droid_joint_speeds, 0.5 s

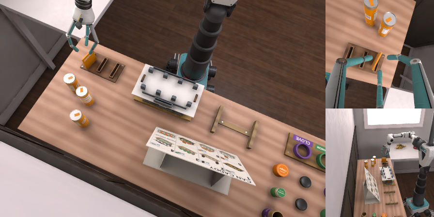R joints 111 115 -110 115 -107 74 -65, 346 -571 138, 31 -14 -94, -40 -92 0, 50, tips 0 -31 200, 28 15 200, -28 16 200. Torso joints 425. Base. Camera 871 -183 991, -35 1 -94, -18 98 7

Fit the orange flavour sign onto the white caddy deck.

[-0.05, -0.04, -0.22, -0.05, -0.09, -0.25, 0.05, 0.71, 0.000, 0.000, 0.000, 0.000, 0.000, 0.000, 0.000, 0.000, 0.000, 0.000, 0.000, 0.000, 0.000]
